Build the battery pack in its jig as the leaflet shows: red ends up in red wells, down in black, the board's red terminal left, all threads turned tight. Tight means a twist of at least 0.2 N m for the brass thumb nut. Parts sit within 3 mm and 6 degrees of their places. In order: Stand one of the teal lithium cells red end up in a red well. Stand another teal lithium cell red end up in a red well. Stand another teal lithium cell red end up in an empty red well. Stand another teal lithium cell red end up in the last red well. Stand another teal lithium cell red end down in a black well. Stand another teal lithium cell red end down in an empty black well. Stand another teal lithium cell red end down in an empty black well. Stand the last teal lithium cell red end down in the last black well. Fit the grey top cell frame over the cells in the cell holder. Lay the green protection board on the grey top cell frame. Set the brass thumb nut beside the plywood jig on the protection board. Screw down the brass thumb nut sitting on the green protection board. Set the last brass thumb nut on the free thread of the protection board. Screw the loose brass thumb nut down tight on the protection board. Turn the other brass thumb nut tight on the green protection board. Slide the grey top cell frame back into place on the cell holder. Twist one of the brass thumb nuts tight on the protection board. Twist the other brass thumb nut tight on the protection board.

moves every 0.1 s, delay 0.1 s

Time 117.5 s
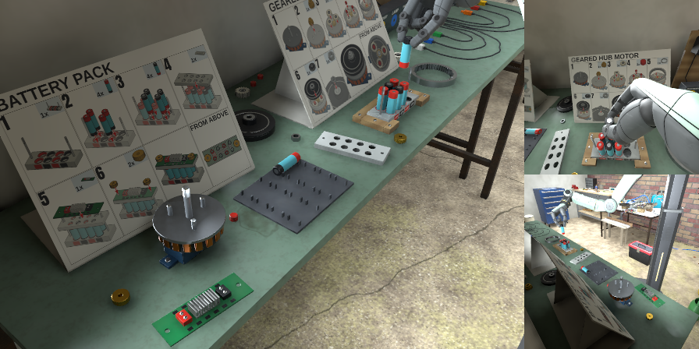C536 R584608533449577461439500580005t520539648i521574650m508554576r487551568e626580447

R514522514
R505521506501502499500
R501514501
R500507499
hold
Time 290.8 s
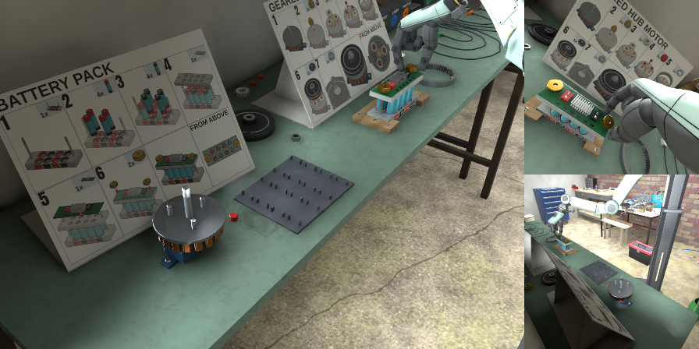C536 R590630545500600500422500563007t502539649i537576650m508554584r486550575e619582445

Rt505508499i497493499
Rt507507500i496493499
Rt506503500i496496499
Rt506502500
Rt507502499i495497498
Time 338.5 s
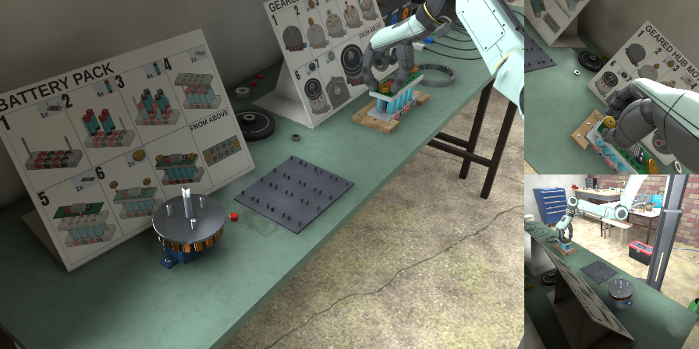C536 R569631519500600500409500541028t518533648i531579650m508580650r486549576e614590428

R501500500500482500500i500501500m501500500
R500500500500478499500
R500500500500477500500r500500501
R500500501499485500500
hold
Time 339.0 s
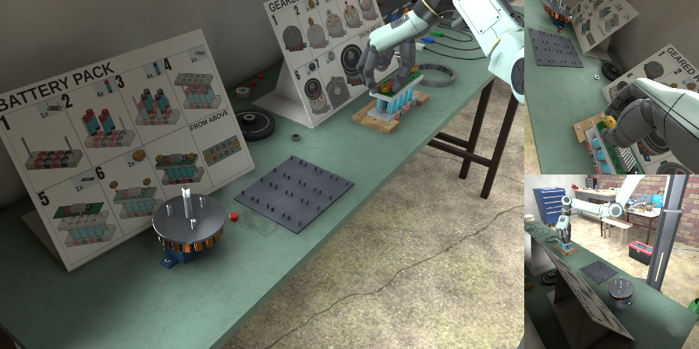C536 R569630519500600501400500504030t520532649i531580650m509580650r486549579e613585438

hold
R500500499
Rt500503500i500498500m500498500
Rt500506500i500495500m500495500
hold
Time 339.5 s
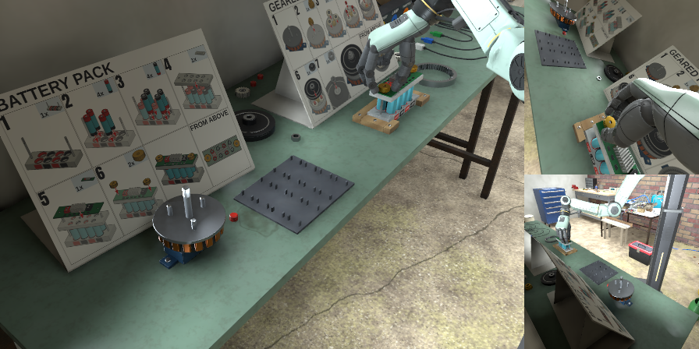C536 R569630519500600500400500502027t519533649i531579650m509579650r486549579e613584440

Rt500506500i500495500m500495500
Rt500500499i500495500m500495500
Ri500497500m499500500
Rt501514496i499495498m499495497r500500499
Rt503527492i498491496m499490495r500500496
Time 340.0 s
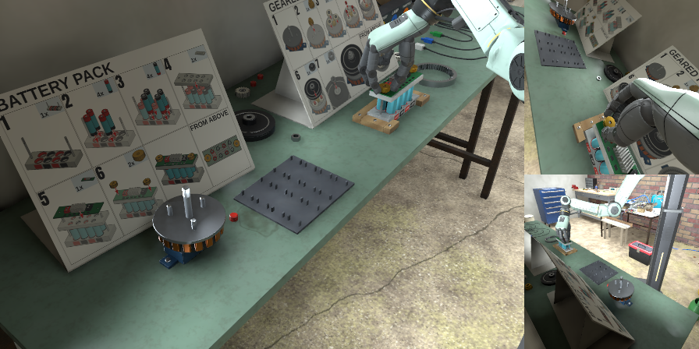C536 R569630519500600500400500502021t519534649i531573650m508575650r486549579e613584440

Rt503530490i498489496m500488495
Rt503525492i498490497m500490496r500500496
Rm500489496r500500497
Ri498489496r500501497
Rt503528490i498487496m499487495r500501497
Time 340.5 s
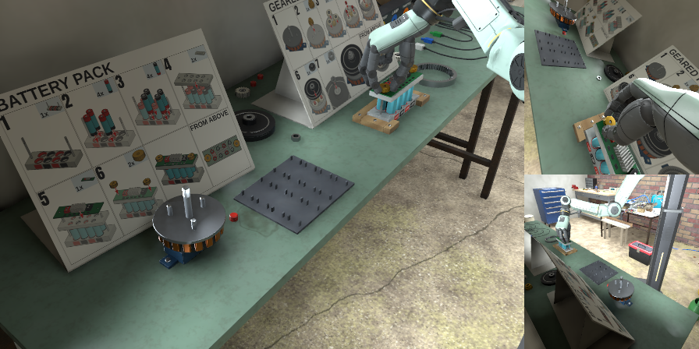C536 R569631519500600500400500502017t519538649i530573650m508574650r486549573e613584440

R499500500500501500500t504532488i498486495m499486494r500501497
R499500500500505500500r500501497
R500500500500509500500r500501497
R499500500500513500500
R499500500500516500500
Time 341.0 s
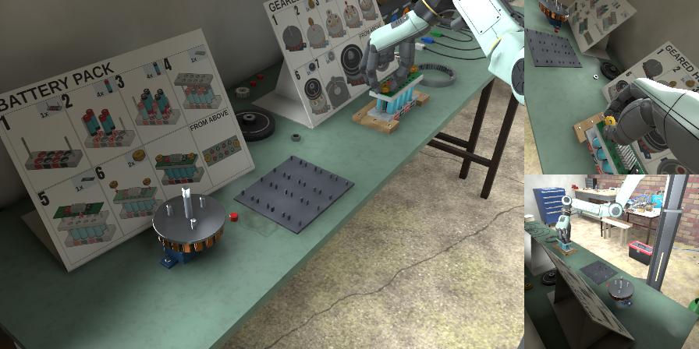C536 R569631519500600500401500512016t518538649i531573650m508574650r486551569e613585438

R499500500501517500500
R499500500501518500500
R500500501500518500500
R500500501500518500500t510531488m499484492r500501499
R500500501500518500500
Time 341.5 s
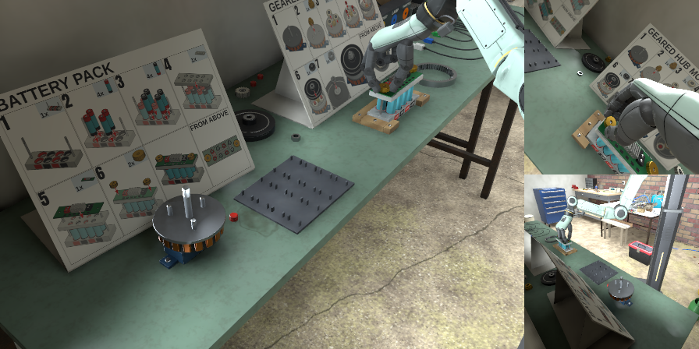C536 R569630519500600499410500543016t513539648i531571649m508576650r486551568e614589429

R500500501501517500500
R500500502501516500500t513531489m499483493
R500500502500514500500
R500500503500511500500
R501500503501509500500t513531488m498481492
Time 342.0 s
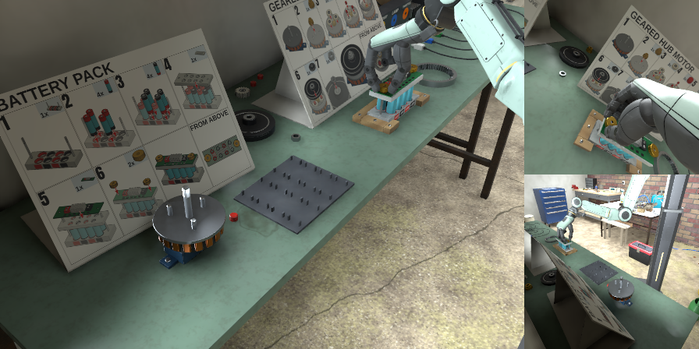C536 R568631518500600499425500566015t514539648i531569649m509577650r486552567e614592421

hold
Rt515531488i497490496
hold
hold
R500500501500500500500t516531488
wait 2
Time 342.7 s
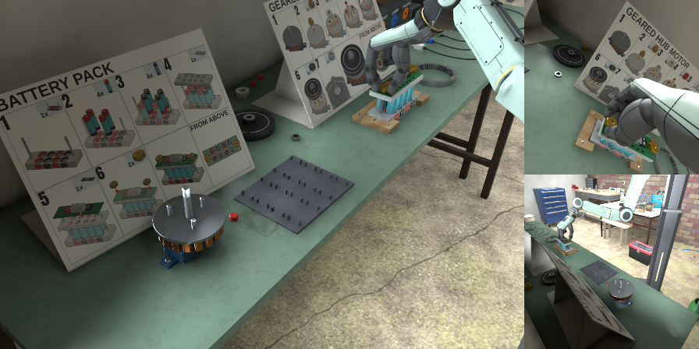C536 R568631518500600500428500570015t514539648i531570649m507577650r486552567e614593420

hold
R500500500500500500500
Rt517531488
hold
Rt497521492i498492497m500480491
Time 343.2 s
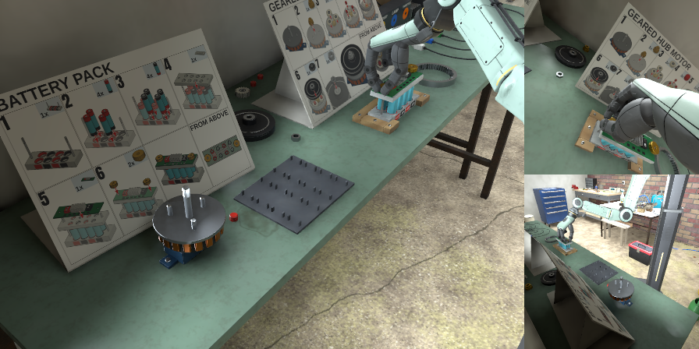C536 R568631518500600500428500569000t532552644i529566647m507572648r486552567e614593420

Rt491512494m500491496
hold
Rt492511494i499493498
Rt492505496i500497499m500494497r500499502
Rt492490502i501506501m501503500r500498506
Rt490475505i502515503m501511502r500497511
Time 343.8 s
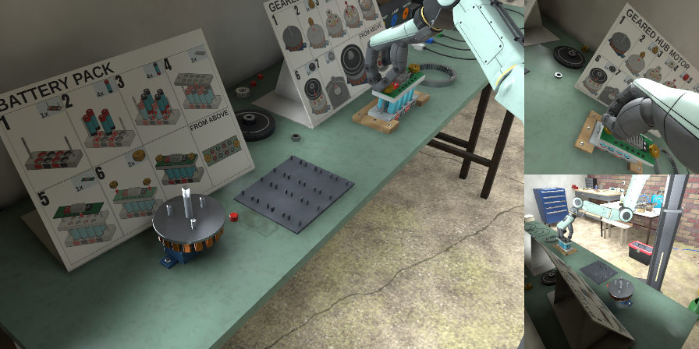C536 R568630518499600500428499569000t533556642i528567648m507568647r486551568e614593420

Rt490475505i502516504m501512503
Rt488474505i502514503m500509502r500499506
Rt487477505i501504500m500505501
Rt485481504i500499499
Rt484485503
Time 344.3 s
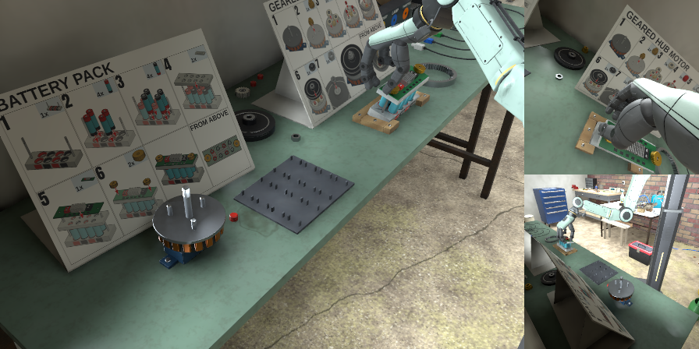C536 R567630518499600500428500570028t529535646i531584651m508580650r486548579e614593420

Rt482491502i500498500
Rt481497501
R505503505500498500500t481503499i500499500
R506503507501496500500t481507498
R506503508501492499500t480509497
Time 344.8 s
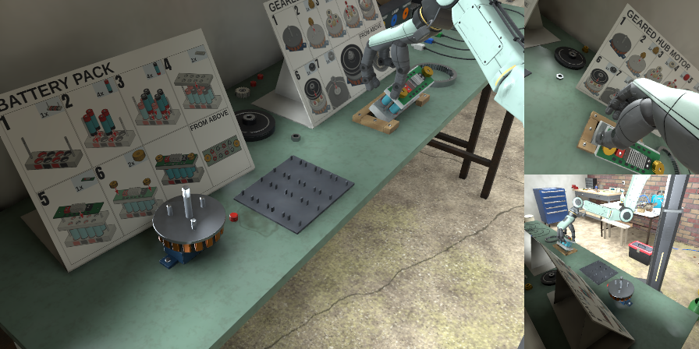C536 R567630517499600499429500570042t525520651i530581651m508580650r486548579e613593420

R506503507501487499500t479510497i500499499
R506503507501484500500t477511496
R506503508501482500500t476511496
R506503509502481500500t474510496
R508504510502480500500t473507496
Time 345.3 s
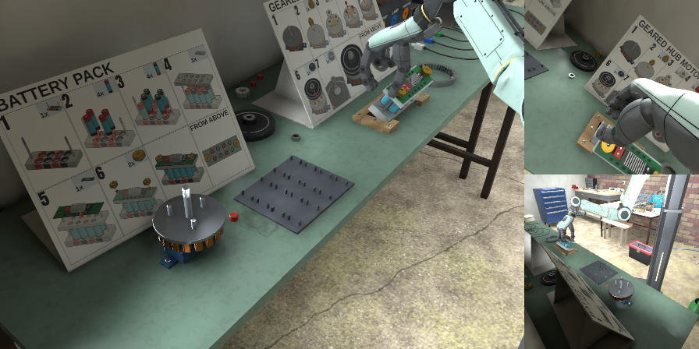C536 R567630516500600498418501557033t527529650i530580650m508581650r486548579e613591424

R508504510501479501500t472501496
R508505510501479501500t471495497
R509506511500477500500t470489498
R509507511500474500500t470483499
R510507512500480501500t470477500
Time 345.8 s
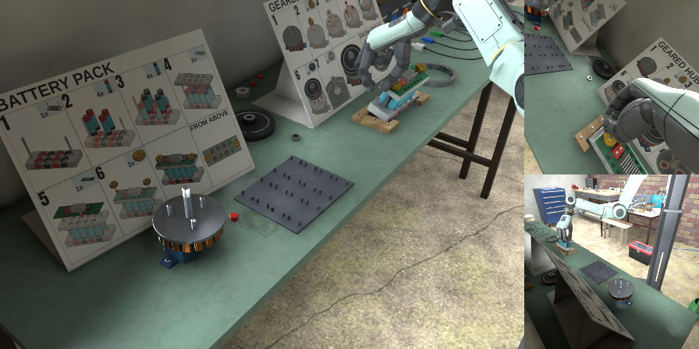C536 R566629516501600500402501520010t524551644i530580650m508581650r486548579e613587433

R510508512500490502500t469471501
Rt467466501
Rt467462501
Rt467460501
Rt477470504m500499500
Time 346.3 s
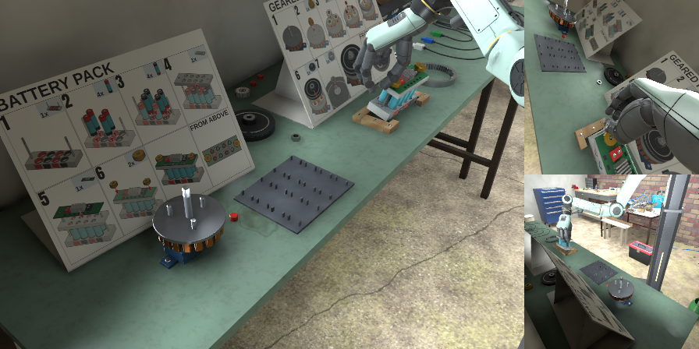C536 R566628516500600500400500503010t523551643i530580650m508581650r486548579e612585438

Rt492486505i500497500m500496500
Rt495489505i500496500m500495500
Rt494489505i500496500m500495500
R507507509t490487506i500496500m500495500
Rt487486506i500496500m500495500
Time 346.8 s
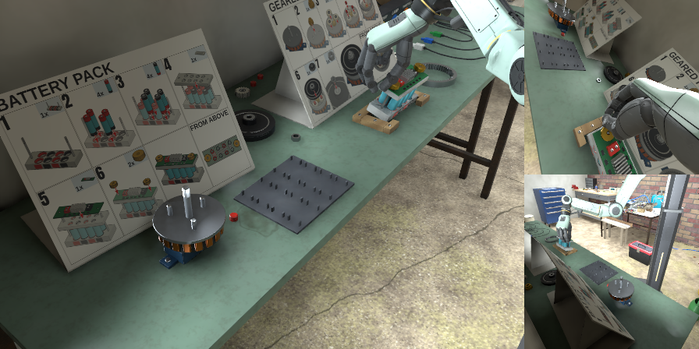C536 R567629517500600500400500504000t533558642i530576650m508576650r486548579e613585438

R506504507t486487506i500496500m500500499
Rt486489505i500495500m500501499
Rt486490505i500495500
R506504507500499500500t486491505i500494500
Rt486492504i500492499
